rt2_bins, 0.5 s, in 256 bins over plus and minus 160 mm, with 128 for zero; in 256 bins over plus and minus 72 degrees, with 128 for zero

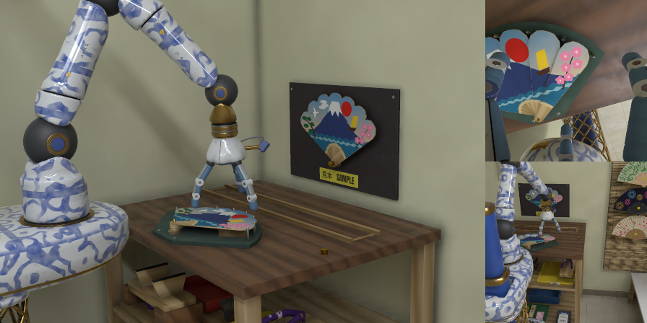R 421 -144 104, 7 2 -100, -81 -58 -7, 142, tips 0 -82 146, 71 41 147, -70 40 146. Base. Camera -391 -1358 473, 56 80 -19, 82 -58 -3

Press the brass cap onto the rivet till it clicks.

0 140 104 130 113 120 178 39 128 139 129 119 123 128 138 122 128 128 128 128
